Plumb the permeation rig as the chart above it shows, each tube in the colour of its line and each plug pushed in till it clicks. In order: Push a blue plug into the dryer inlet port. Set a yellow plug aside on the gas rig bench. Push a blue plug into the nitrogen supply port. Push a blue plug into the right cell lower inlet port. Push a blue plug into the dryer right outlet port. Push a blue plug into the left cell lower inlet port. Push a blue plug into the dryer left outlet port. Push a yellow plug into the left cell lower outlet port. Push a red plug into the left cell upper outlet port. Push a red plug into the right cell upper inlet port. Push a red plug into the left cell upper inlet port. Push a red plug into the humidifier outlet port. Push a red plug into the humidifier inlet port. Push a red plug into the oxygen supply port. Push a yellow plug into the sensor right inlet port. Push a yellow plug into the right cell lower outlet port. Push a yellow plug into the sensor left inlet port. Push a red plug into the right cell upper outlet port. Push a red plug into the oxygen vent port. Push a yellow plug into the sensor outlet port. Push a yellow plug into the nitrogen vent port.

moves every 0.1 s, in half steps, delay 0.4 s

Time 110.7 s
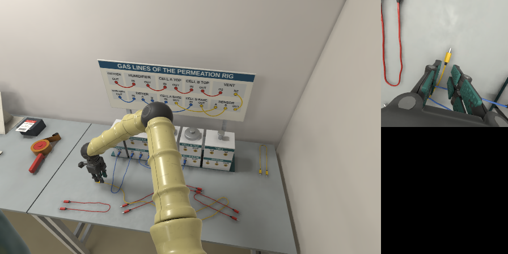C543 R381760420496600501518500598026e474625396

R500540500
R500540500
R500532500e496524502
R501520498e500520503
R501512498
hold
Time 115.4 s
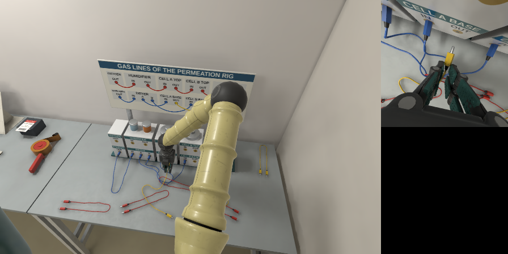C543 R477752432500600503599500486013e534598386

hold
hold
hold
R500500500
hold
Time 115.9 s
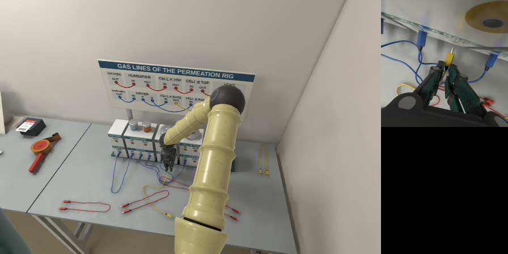C543 R478756437501600504599500485013e534602388

R499500504
R497502510503500500500
R499502514
R502500514
R503498517
R503500517503500500500
R502500521
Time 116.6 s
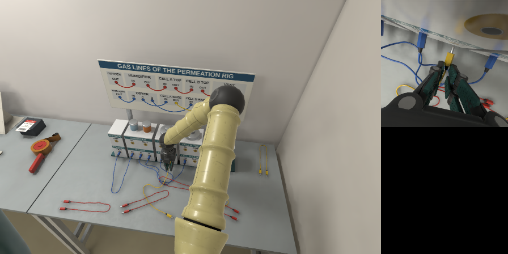C543 R478756438501600504599500485013e533602388

R503500522
hold
hold
R501500506
R500498500e506502499
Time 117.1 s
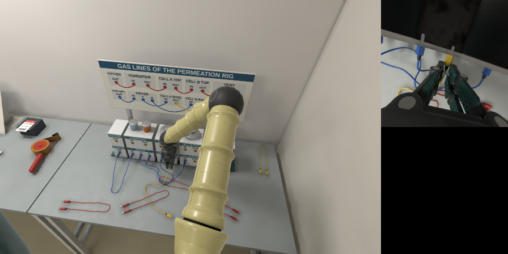C543 R479756441501600505599500485013e533604389

R501498498500500500500e506500499
R501498498
hold
hold
R498500499501500498514
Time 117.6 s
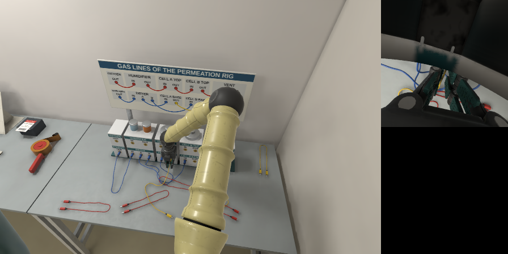C543 R479756442501600505599500485013e534604389

R498500499500500500508
hold
hold
hold
hold
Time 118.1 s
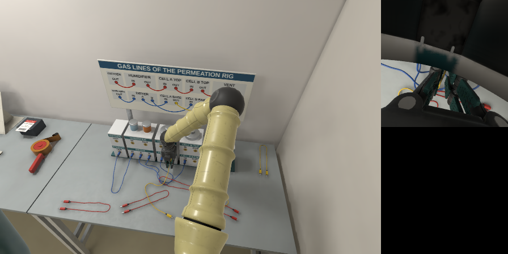C543 R479756442501600505599500485013e534604389

R499496494
R498490489
R500482480500502500500
R500476470500508500500
R504474461500518500500e501466486
R514476458498532499500e500462483
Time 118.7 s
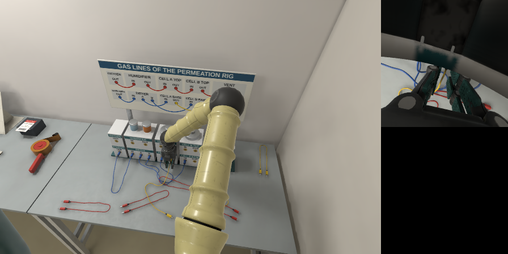C543 R479756442501600505599500485022e534604389

R526484457497544500500e497462483
R534492460497556500500e496464485
R539498464497564500500e491470488
R543500469497568500500e490474490
R546502472497568500500e493476490
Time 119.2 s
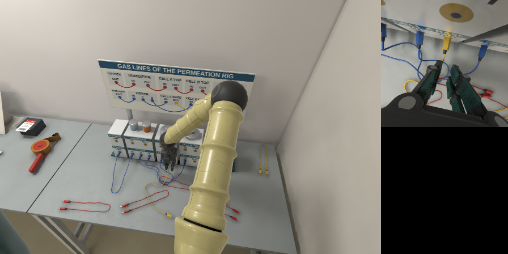C543 R480750434501600505596500471022e534595385

R546500472497568500500e496478489
R547500473499568502500e496478489
R549500474499566502500
R551504475499566502500
R552508474499568502500
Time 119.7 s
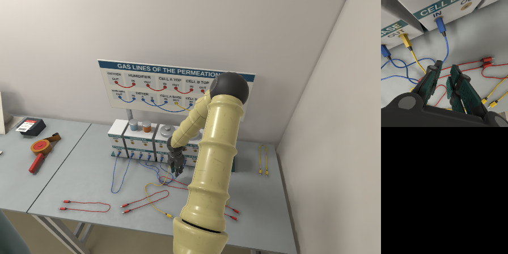C543 R491750424502600502563500422022e532586381

R549516477499562502500e501498498
R546524482499554502500
R539530484499542502500
R526530489500528500500
R513524492500516500500
